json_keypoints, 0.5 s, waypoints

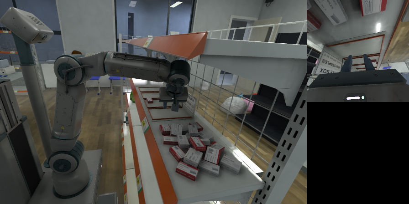R 511 21 1013, 14 59 -79, -98 18 -3, 35. Base. Camera 291 -560 1280, 22 90 -38, 98 -21 5
{"arm": {"points": [495.0, -50.0, 1108.2, 538.4, 16.4, 1014.0, 484.4, 26.4, 1012.2]}, "base": [0.0, 0.0, 0.000]}

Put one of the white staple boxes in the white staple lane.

{"arm": {"points": [524.3, -193.9, 1117.5, 578.6, -143.5, 1019.2, 526.6, -126.4, 1014.6]}}
